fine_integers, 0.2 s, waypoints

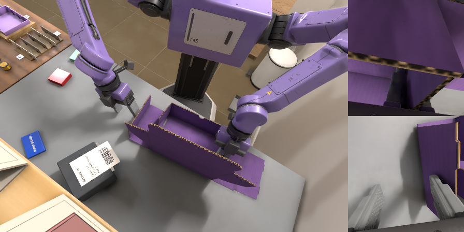R 470 -219 49, 7 33 -94, 17 92 34, 69. L 552 124 24, 49 -10 -86, 18 98 -1, 6. Base. Camera 748 -55 618, -47 -1 -88, -23 97 12
46977,-21865,4902,2837,30472,5331,6940,55165,12385,2352,2330,26074,-775,650,0,0,0

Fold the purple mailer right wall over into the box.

47730,-18025,7829,2728,29885,6707,6966,55200,12165,2151,2319,26090,-689,34,1,0,0
